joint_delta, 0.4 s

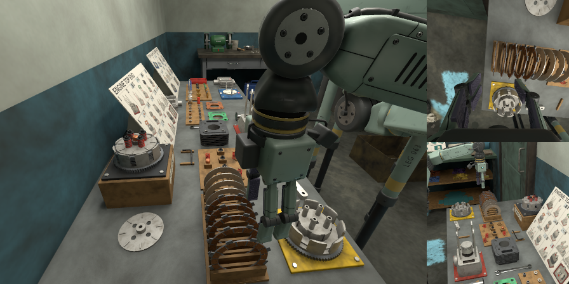R joints -54 107 73 101 -111 -103 -23, 695 2 175, -1 0 -100, -49 -87 1, 66. Torso joints 595. Base. Camera 903 116 431, -58 -64 -51, -75 67 1

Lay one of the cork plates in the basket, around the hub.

R544504507432517487592500 B500500500
